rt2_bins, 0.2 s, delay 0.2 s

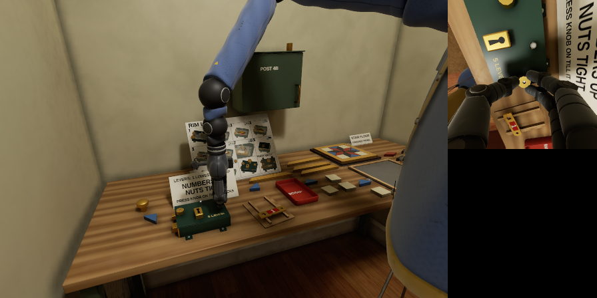R 635 -30 63, 0 -1 -100, 70 -71 1, 11, tips 0 -17 175, 15 17 177, -15 16 178. Base. Camera 160 427 484, 66 -68 -34, -73 -68 -5

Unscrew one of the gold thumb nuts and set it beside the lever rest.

0 128 128 128 128 128 133 255 128 128 128 128 128 128 128 128 128 128 128 128
